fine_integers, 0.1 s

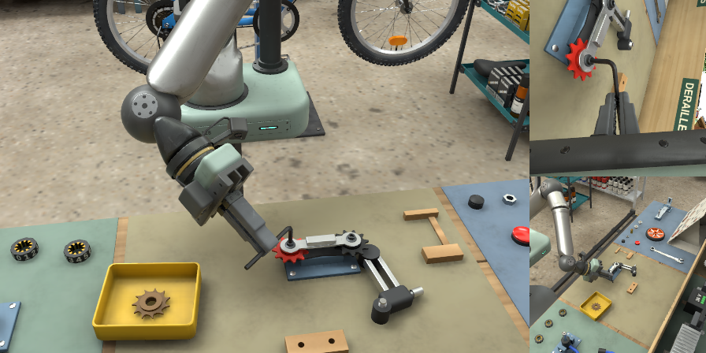R 664 38 955, 65 58 -50, 36 35 87, 4. Base. Camera 1128 -21 1426, -78 10 -62, 13 99 -1
66404,3775,95518,9582,22097,12614,412,0,0,0

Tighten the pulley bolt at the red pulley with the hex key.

65686,3291,95527,11079,21024,11924,0,-9,-18,-5
